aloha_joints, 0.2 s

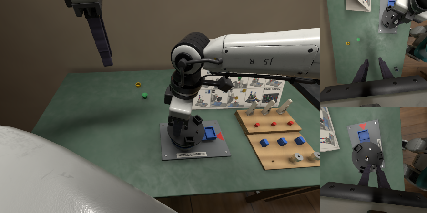R joints 107 -5 -106 86 -72 74 165, 385 92 121, 0 0 -100, -98 -19 0, 23. L joints 122 63 -93 104 -69 111 -5, 399 329 308, 0 0 -100, -75 -66 0, 39. Torso joints 396. Base. Camera 139 34 512, 59 29 -76, 44 -90 0
[2.129, 1.100, -1.629, 1.807, -1.211, 1.932, -0.088, 0.30, 1.861, -0.080, -1.848, 1.506, -1.250, 1.299, 2.878, 0.18, 0.396, 0.000, 0.000, 0.000]

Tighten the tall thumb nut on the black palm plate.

[2.127, 1.099, -1.630, 1.806, -1.212, 1.931, -0.089, 0.30, 1.861, -0.082, -1.853, 1.503, -1.248, 1.296, 2.906, 0.00, 0.396, 0.000, 0.000, 0.000]
